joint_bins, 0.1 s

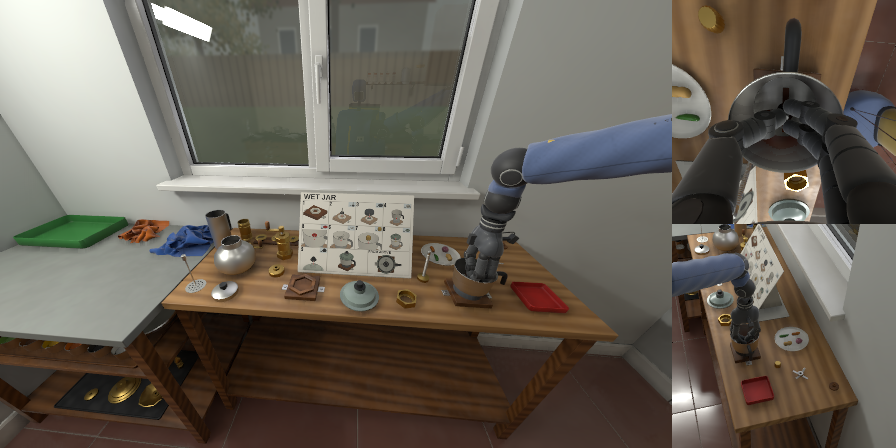R joints -25 123 14 117 -64 19 -33, 602 -544 80, -1 0 -100, -97 25 1, 0, tips 0 -8 175, 15 8 178, -15 9 178. Torso joints 525. Base. Camera 143 -23 577, 86 -15 -49, -17 -98 0

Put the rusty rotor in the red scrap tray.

128 128 128 128 128 128 128 0 128 128 128 128 128 128 128 128 128 128 128 128 128
